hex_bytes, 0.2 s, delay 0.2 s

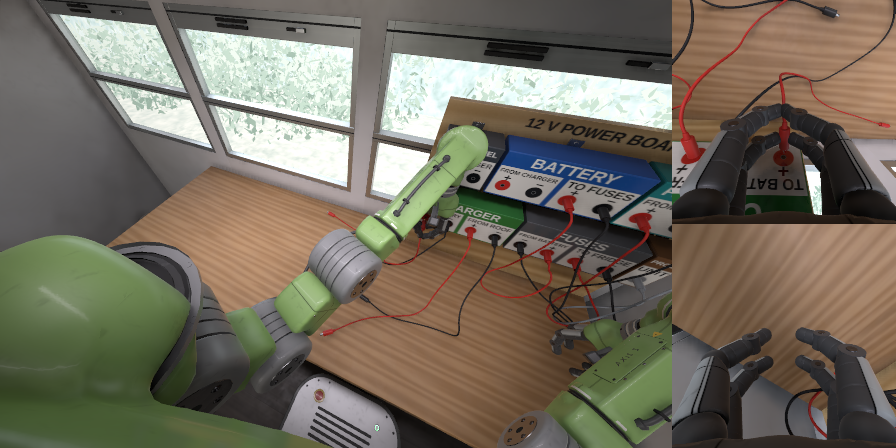R 533 592 105, 0 100 0, -29 0 96, 26, tips 19 -21 147, 18 21 147, -18 21 147, -18 -21 146. L 237 492 397, 2 100 3, -92 0 40, 0, tips 19 1 146, 18 -7 147, -18 -10 145, -18 12 145. Base. Camera 705, 0 76 65, 100 0 0

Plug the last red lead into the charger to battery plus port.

800800800800800800CAB8008008008008008008008008008008008007C57FE7FF800800800FFF800800800800800800800800800800800800800800800
